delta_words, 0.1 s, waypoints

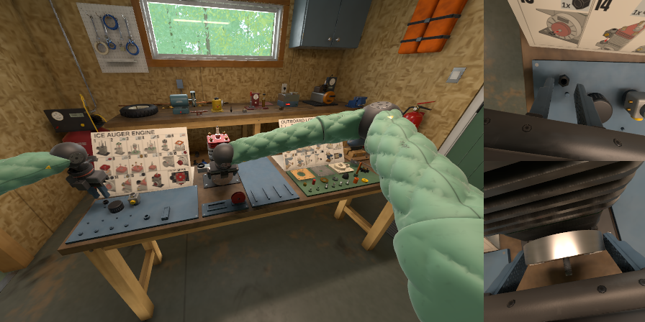R -93 451 641, -15 82 56, 97 0 25, 108. L -589 468 515, -1 99 14, 100 0 6, 31. Base. Camera 516, 0 50 86, 100 0 0

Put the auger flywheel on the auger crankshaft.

R up 1 away 1 tipaway 0 open 1 L right 0 tipaway 0 B500500500
